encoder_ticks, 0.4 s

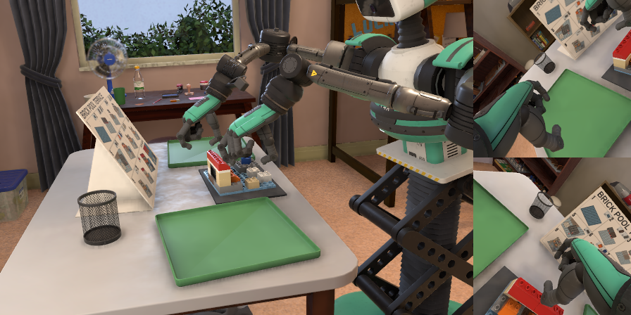R joints 121 43 -108 100 72 -60 57, 610 -128 135, -1 -1 -100, 99 13 -1, 30, tips 16 16 109, 15 79 110, 7 44 74, -10 40 66, -22 39 59. L joints 100 52 -77 110 68 -72 40, 563 126 160, 0 1 -100, -94 34 0, 33, tips 15 -13 109, 15 -80 111, 6 -43 74, -10 -40 66, -21 -39 59. Torso joints 171. Base. Camera 830 966 459, -26 -92 -30, -96 29 -4
3429,2542,821,3190,2868,1361,2692,30,16,16,109,15,79,110,7,44,74,-10,40,66,-22,39,59,3181,2639,1170,3303,2827,1232,2505,33,15,-13,109,15,-80,111,6,-43,74,-10,-40,66,-21,-39,59,171,0,0,2048

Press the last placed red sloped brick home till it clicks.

3405,2494,859,3032,2970,1400,2478,34,15,14,110,15,80,111,7,43,74,-10,40,66,-21,39,59,3178,2639,1168,3302,2826,1235,2504,34,15,-13,109,15,-80,111,6,-43,74,-10,-41,65,-21,-40,59,172,0,0,2048
